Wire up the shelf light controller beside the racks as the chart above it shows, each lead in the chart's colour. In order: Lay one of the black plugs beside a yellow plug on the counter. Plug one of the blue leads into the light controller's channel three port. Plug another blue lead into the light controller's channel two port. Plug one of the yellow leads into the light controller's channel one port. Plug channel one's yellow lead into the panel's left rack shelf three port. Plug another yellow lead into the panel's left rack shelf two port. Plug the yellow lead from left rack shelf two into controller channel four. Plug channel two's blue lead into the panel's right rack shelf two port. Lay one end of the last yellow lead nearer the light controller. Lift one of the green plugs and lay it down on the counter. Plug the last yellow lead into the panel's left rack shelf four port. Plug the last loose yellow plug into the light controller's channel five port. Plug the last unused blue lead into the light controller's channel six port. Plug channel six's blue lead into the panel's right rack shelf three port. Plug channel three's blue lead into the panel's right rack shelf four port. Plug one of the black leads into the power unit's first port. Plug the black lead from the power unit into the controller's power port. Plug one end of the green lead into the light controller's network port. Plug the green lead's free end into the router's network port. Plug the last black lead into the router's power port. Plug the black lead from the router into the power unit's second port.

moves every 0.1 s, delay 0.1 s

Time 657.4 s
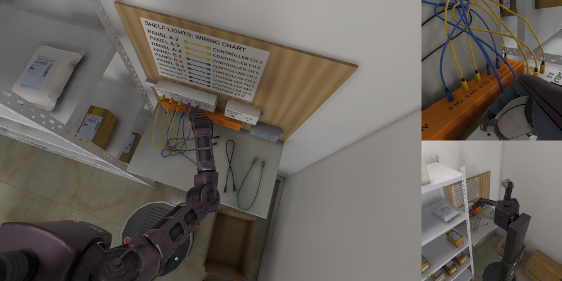C570 R492725361551567554414540532000t511533605i515542605m505537560r492534554l482533548e491681266

hold
hold
hold
hold
Ri500500499
hold
hold
Rt500503499i500501500
hold
hold
hold
Rt501503499
hold
hold
Ri500501500
Rt501504499
hold
hold
hold
Rt501503499
hold
hold
hold
Rt501504499
Rm500500499r500500499
hold
hold
hold
hold
hold
hold
hold
hold
hold
hold
Rt500503499
hold
hold
hold
Ri500501500
hold
Rt501503499
hold
hold
Rt501504499
Ri500500499
Ri500500499l500500499
Ri500501500
Rt501503499
Ri500502500l501500500
Ri500502500
Ri500501500
hold
Rt501504499
hold
hold
hold
Rt501503499
hold
hold
hold
hold
hold
hold
hold
Rm500500499
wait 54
Ri501501500
R498499497501504500500t501501499i501503500m500500501
R497498494502510500500t500494500i499510502m500500502r500500501l500500501
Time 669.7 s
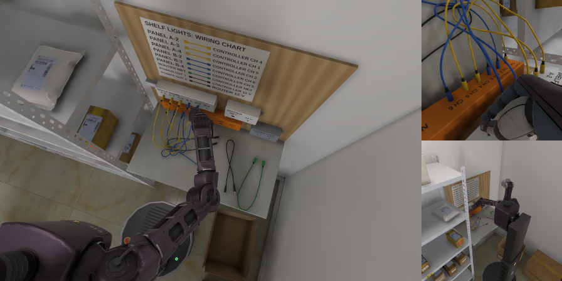C570 R492725361551567554414540532000t511533604i516541605m505537559r492534553l482533548e491681266

R494497487504518501500t500488500i498517501m500500503r500500502
R493496480506524501500t501487500i498518501m500500503l500500501
R492495472507527501500t501492500i498511499r500500502l500500502
R492495467507528501500
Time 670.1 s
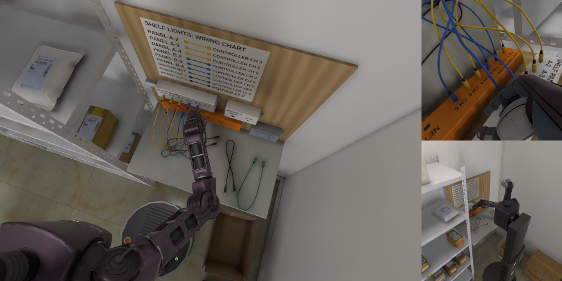C570 R491724355563564543425537555012t512521604i514556606m505537562r492534555l482533549e491685261

R493498464507528501500
R494503462507528501500t500501500i499499499
R495509461507528501500
R495515461507528501500
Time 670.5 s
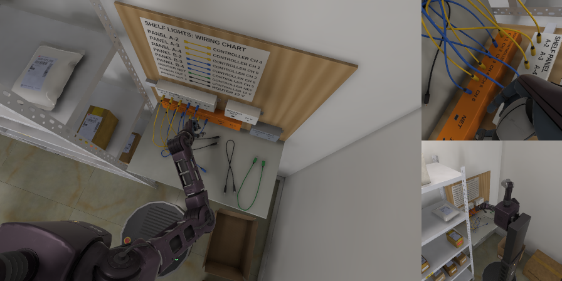C570 R489724340575562523451529582014t512520604i513558605m505537562r492534556l482533550e487695250

R496522462507529501500
R497528465507528501500e463526475
R499534468507528500500e450527476
R499541470506528500500e446523480
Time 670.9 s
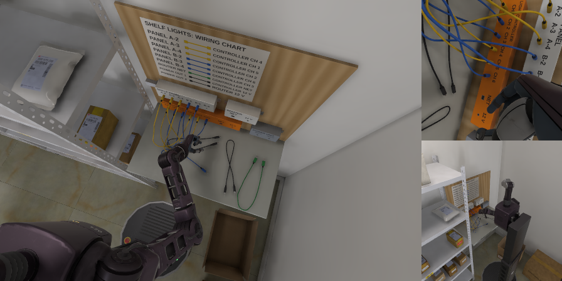C570 R488733325578563500486518597013t512521604i513557605m505537562r492534556l482533550e477705240

R500545474506528501500
R501548478506528501500t501501500
R502549483506528501500
R502548487506527501500
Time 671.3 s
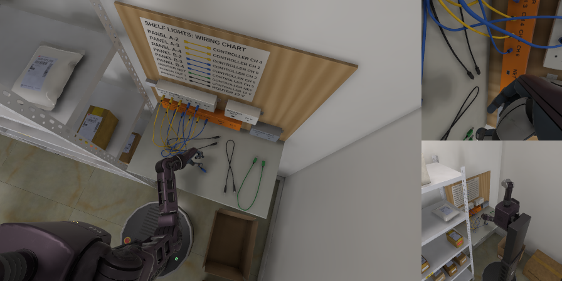C570 R489750314572565476524509597013t512521604i513557605m505537562r492534556l482533550e459711235

R501544492506527501500
R501538495506526502500
R500525498505521501500
R499514499504515501500e498493522
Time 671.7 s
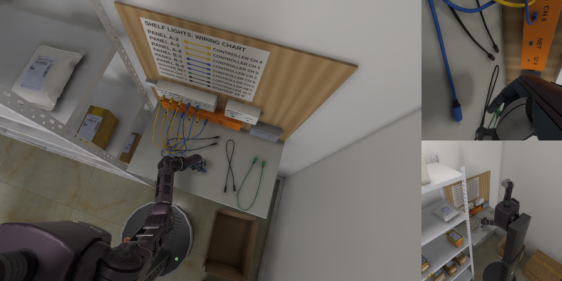C570 R490767310559569457557502582013t513522604i513557605m505537562r492534556l482533550e451710245

R499505500
R500502500501503500500
hold
hold
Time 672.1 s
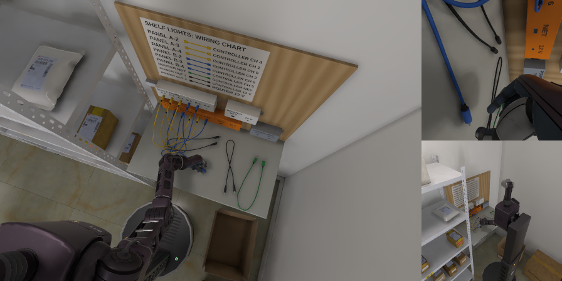C570 R490769310554570454565500576013t513522604i513557605m505537562r492534556l482533550e450708251

R498499500
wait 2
R498508501503500498500
R496516502506500497500
R496518502505500497500e501494513
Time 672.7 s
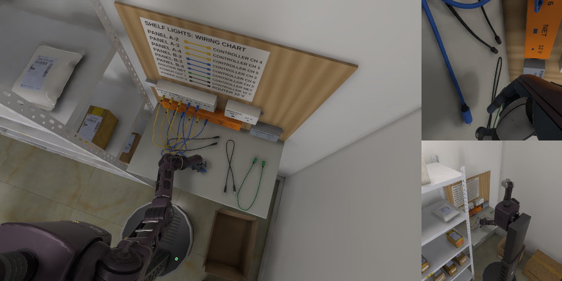C570 R489770310555570454565498576013t513522604i513557605m505537562r492534556l482533550e450708252

R498514501e503494513
R500510500e503495511
R499507500e501496509
R499503500
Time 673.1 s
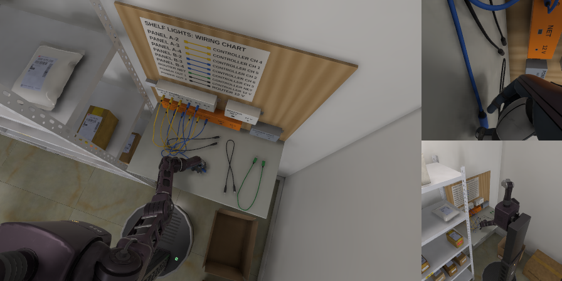C570 R489777311557570457565493576013t513522604i513557605m505537562r492534556l482533550e451706257

hold
Rt502500501
Rt502500501
hold
R500502499
R500503499t503500501
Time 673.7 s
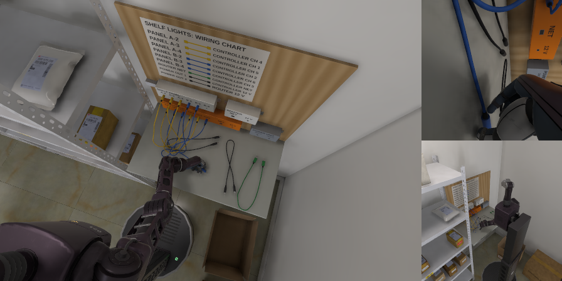C570 R489777311557571458565493576012t511522604i513557605m505537562r492534556l482533550e451705258

R500503499t503505500i500497500
Rt503505500
Rt503506500
Rt503506500i500497500
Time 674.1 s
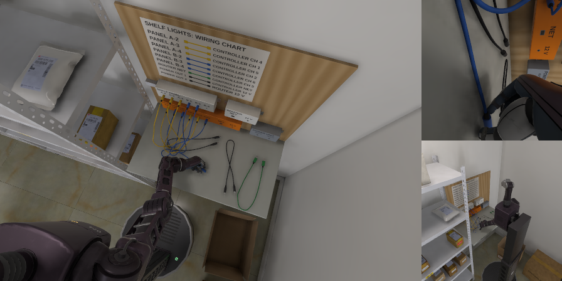C570 R488777311557571457565494576009t509524605i513556605m505537562r492534556l482533550e450705259

Rt503506500i500497500
Rt504507500i501496501
R500502499500501500500t504507500i501495500
Rt503506500i501494500
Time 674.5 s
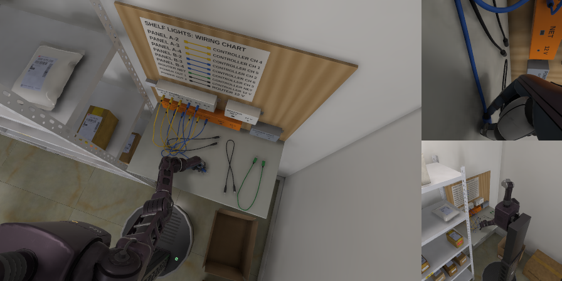C570 R488777311557571458565493576003t509529605i513554606m505537562r492534556l482533550e451705259

Rt503502499
Rt503506498i501492498m500500499r500500499l500500499
Rt504510496i502488496m500500497r500500497l500500498
Rt503510497
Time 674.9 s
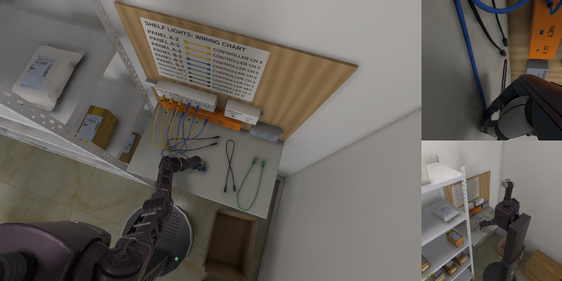C570 R488777311557571458565493575001t510532605i513553607m505537562r492534556l482533550e450704259

R500501498m500500497l501500498
R500499498m500500497r500500498l501500498
R500497498
hold
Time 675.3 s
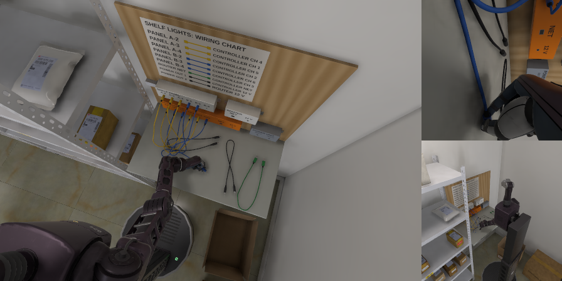C570 R489777311556571457565493575000t511533604i513552606m505537559r492534553l483533547e451705258

Rt501507498i501492498m500500497r500500498l500500498
Rt501506498i501493498m500500498r500501498
Rm500500499l500501499
Rm500500501
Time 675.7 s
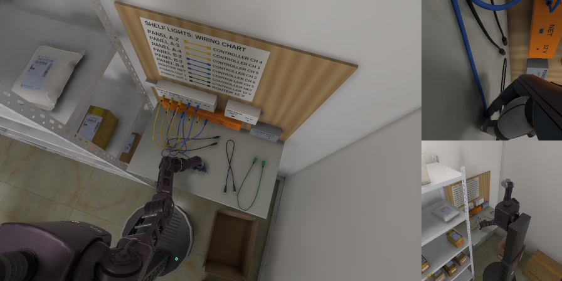C570 R489777311556571457566493575000t511532605i513552606m506537556r492534550l482533545e451705257

Rr500501501
R499500500
R499500501
R499500501
hold
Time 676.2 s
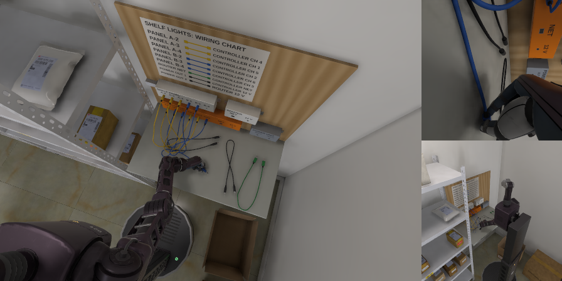C570 R489777311556571457566493575000t511532605i513552606m506537556r492535551l482534545e451705258

hold
R499497500
R499495500500499500500
R499493499500495500500
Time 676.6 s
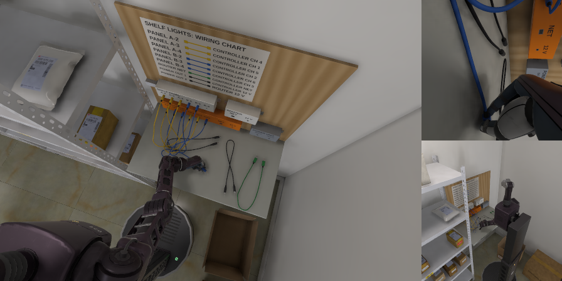C570 R489776311556571457565493575000t511532605i513552606m506537556r492535551l482534545e451705258

R499491499499489500500e512510476
R499485499497484499500e517511469
R498481500497483499500
R497486499498488499500t500507498m500500501l500500501
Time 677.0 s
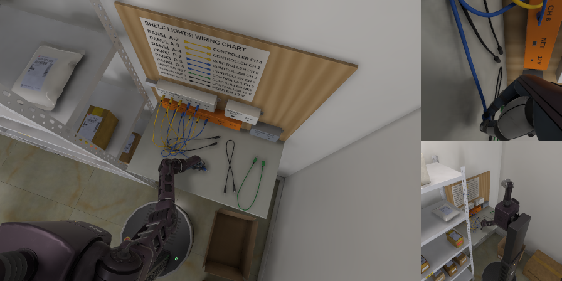C570 R489772311563570465552495585000t511532605i513552606m506537556r492535551l482534545e455709249

R498494500t500508498i501492498
Rt500507498i501493498
hold
hold
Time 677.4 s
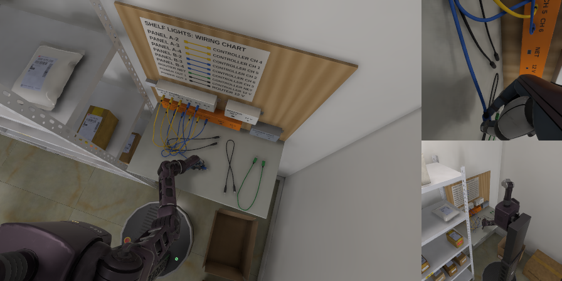C570 R488769311566569469546496589000t510532605i513552606m506537557r492535551l482534546e457710243

R499486501499493500500
R497473503498485500500
R496464504497480499500
R496463505497480499500e514501478
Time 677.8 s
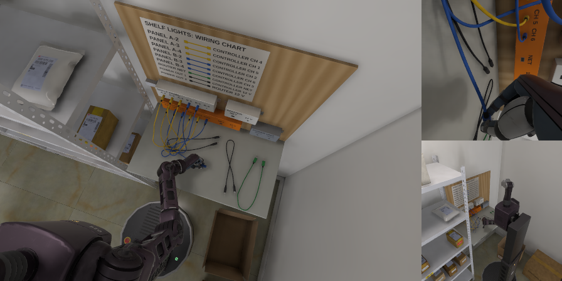C570 R488762313569569477534498594000t510532605i513552606m506537557r492535551l482534546e460711239

R496463508497481499500t501508498i501492498e513499483
R496463511496481499500m500500499r500500499l500500499
R497464513496481499500t501509497i501491497
R499466515497481499500t502510497i502490497m500500498r499500498l500500498
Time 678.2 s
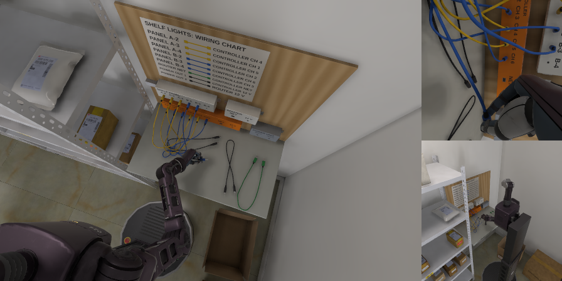C570 R487747317574567493508502600000t510532605i513552606m506537557r492535551l482534546e467710232

R499468517497480499500i502489497m500500498
R499470519497480500500m500500498r500501498l500501499
R499472520497480500500l500501499
R500476522497481500500
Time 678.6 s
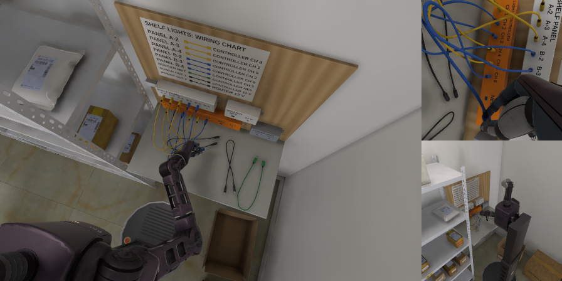C570 R487735324574567510480507598000t510532605i513551606m506537555r492536549l482535544e477706233

R501479523497481499500
R501481525497481499500
R501485526496480500500
R502489527496480500500
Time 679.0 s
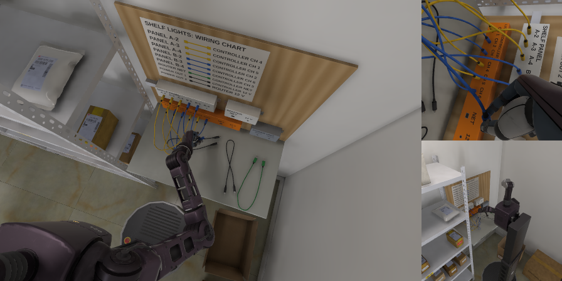C570 R487727334570567526456511589000t510532605i513551606m506537554r492536548l482535543e487700238

R503492528497480500500
R504494528497480500500
R504497527497480500500
R504499526497481500500
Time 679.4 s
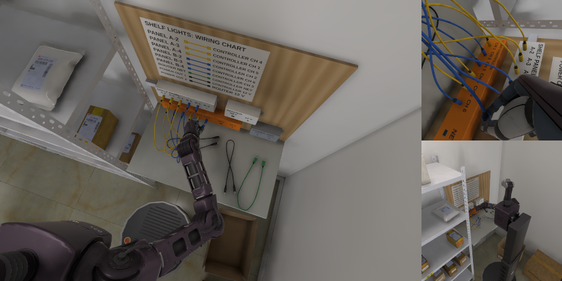C570 R489724346561568541433516573000t510532605i513551606m506537554r492536548l482535543e494691247

R504501525497480500500
R505501524497480500500
R506502522496480500500
R505502519497481500500
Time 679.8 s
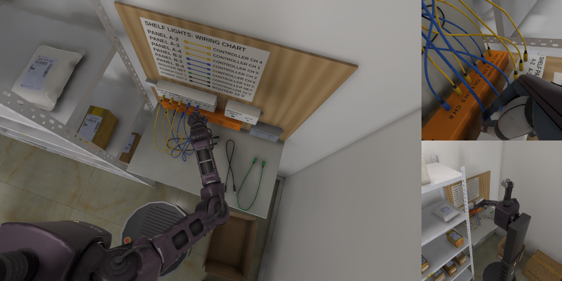C570 R491725356548570553416519551000t510532605i513551606m506537554r492536548l482535543e498682256

R503501514498484500500
R501500508498489500500
R499498503499494500500t502508498i501493498
Rt502506498i501494498m500500501r500499501l501499501
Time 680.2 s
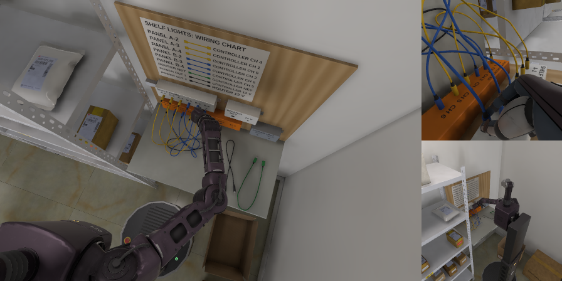C570 R493725361537572559408520534000t510532605i513551606m506537554r492536548l482535543e497676264

Rr500499502l501499502
Rt501507498m500500502
hold
hold
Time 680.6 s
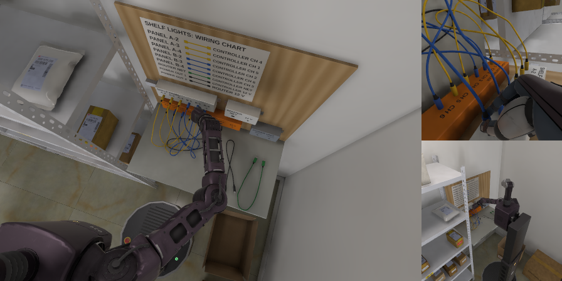C570 R492725361537572559408520533000t511532605i514552606m506537556r492535550l482534545e496676265

hold
hold
R498499498
hold
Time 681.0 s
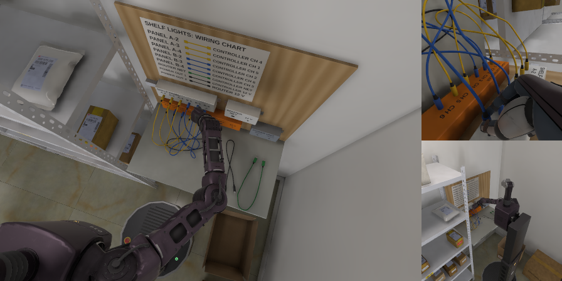C570 R492725361537572559408520533000t510532605i514552606m506537556r492535550l482534545e496676265

hold
hold
R499499500
hold
hold
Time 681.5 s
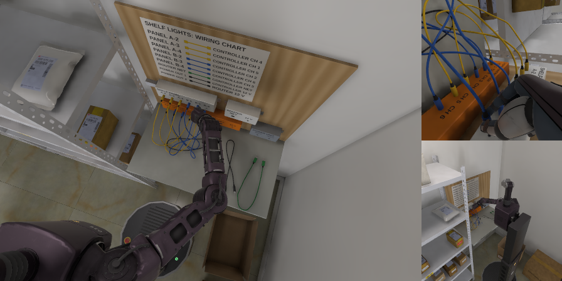C570 R492725361537572559408520533000t510532605i514552606m506537556r492535550l482534545e496676265

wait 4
R499499498498503500500
R500498498496506501500
hold
R499499499498502500500
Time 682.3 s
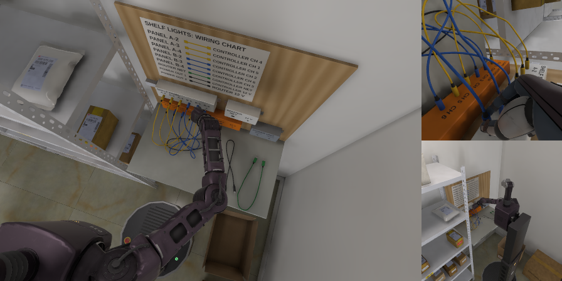C570 R493725361539573556409521536000t510532605i514552606m506537556r492535550l482534545e497676265

hold
hold
R499499499t502507498i500493498m500500501r500500501l500500501
hold
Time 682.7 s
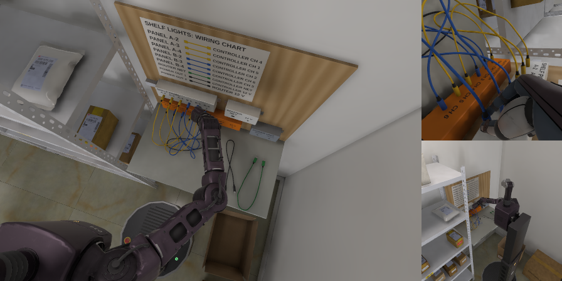C570 R493725361540574554410521537000t510532605i514552606m506537556r492535550l482534545e496675265

hold
hold
hold
hold
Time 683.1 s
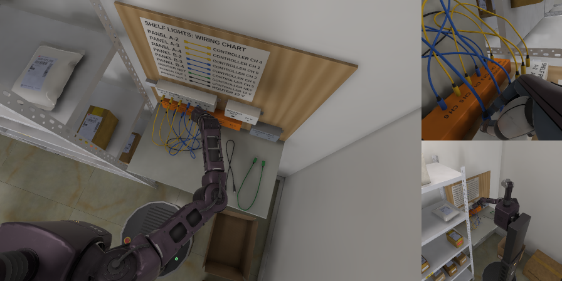C570 R493725361539574554410521537000t511532605i513552606m506537557r492535551l482534546e497675265

hold
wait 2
R499500500499497500500t501508498i501492498
R499499501499495501500m500500499r500500499l500500499
R499499501499496501500t501509497
